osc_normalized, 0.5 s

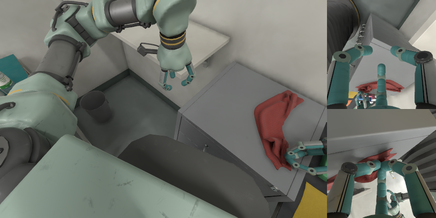R 370 -289 873, -22 70 -68, -66 41 63, 0, tips 0 -10 143, 5 3 141, -6 4 142. L 418 132 1001, 14 -5 -99, 76 64 8, 40, tips 0 28 147, 24 -14 147, -24 -14 146. Base. Camera 90 28 1341, 51 23 -83, 41 -91 0

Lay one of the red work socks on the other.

[-0.091, -0.040, -0.001, 0.000, 0.000, 0.000, 0.71, 0.000, 0.000, 0.000, 0.000, 0.000, 0.000, 0.000, 0.000, 0.000, 0.000, 0.000, 0.000, 0.000, 0.000, 0.000, 0.44, 0.000, 0.000, 0.000, 0.000, 0.000, 0.000, 0.000, 0.000, 0.000, 0.000, 0.000, 0.000]
